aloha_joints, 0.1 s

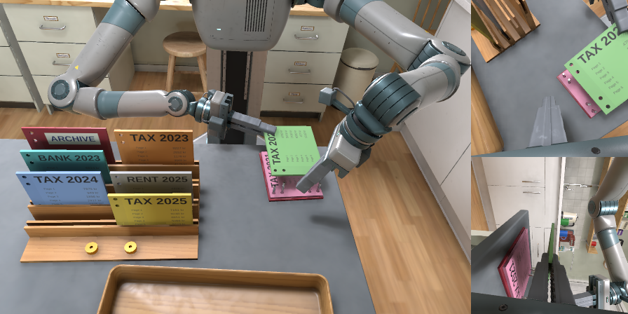R joints 40 40 -71 131 -160 18 -54, 467 79 882, 32 94 -9, 11 5 99, 5. L joints 81 33 -70 83 98 -90 114, 675 130 914, -7 -37 -93, -91 41 -10, 0. Torso joints 610. Base. Camera 1159 -49 1479, -71 4 -71, 1 100 5
[1.419, 0.574, -1.222, 1.450, 1.709, -1.573, 1.994, 0.00, 0.697, 0.696, -1.248, 2.283, -2.801, 0.318, -0.944, 0.04, 0.610, 0.000, 0.000, 0.000]

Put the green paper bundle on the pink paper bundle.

[1.420, 0.574, -1.221, 1.450, 1.709, -1.574, 1.994, 0.00, 0.734, 0.693, -1.258, 2.229, -2.714, 0.273, -1.003, 0.00, 0.609, 0.000, 0.000, 0.000]
